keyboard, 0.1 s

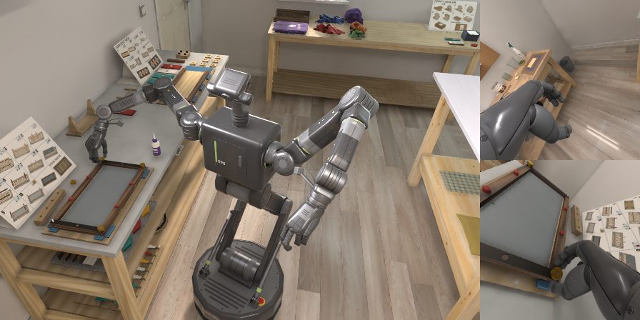R -656 1060 1356, 0 100 -1, -38 -1 -92, 32, tips 15 23 125, 24 70 125, 6 70 125, -10 40 66, -21 39 60. L 175 848 695, 0 100 0, 75 0 66, 46, tips 15 -16 124, 24 -77 125, 6 -77 125, -10 -40 66, -22 -39 60. Base. Camera 1119, 1 62 79, 100 -1 0

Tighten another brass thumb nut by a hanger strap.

R> q12
